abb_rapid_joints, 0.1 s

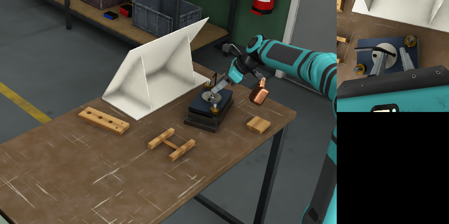R joints 41 -5 114 39 57 101, 587 -303 921, 58 20 -79, 33 -94 0, 34. Camera -39 1036 1831, 43 -70 -58, -83 -56 6
MoveAbsJ [41.2,-4.9,114.0,39.4,57.1,101.2], vmax, fine, tool0;
g_MoveTo 34.5;

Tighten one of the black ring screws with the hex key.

MoveAbsJ [40.6,-2.6,110.2,34.3,64.6,96.6], vmax, fine, tool0;
